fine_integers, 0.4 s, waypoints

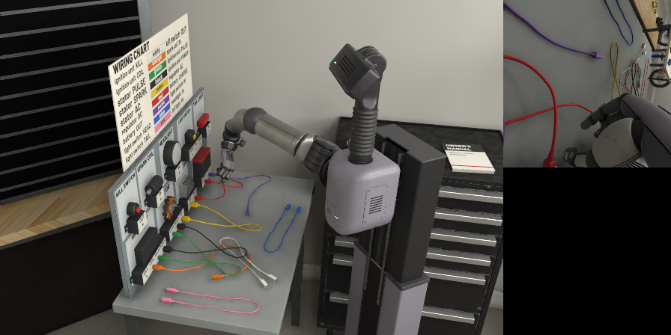R 241 -630 84, 50 -27 -83, 4 96 -28, 17, tips 13 19 104, 12 61 105, 5 36 61, -8 34 54. Base. Camera 836 1043 1122, -35 -80 -49, -91 40 -1
24116,-62959,8431,-413,25907,-3892,1723,1275,1857,10446,1237,6056,10513,549,3624,6070,-818,3393,5430,0,0,0

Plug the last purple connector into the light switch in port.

20001,-57637,7667,-9711,26770,-1901,1693,1265,1827,10466,1234,5990,10511,549,3618,6168,-821,3396,5484,-19,17,-5
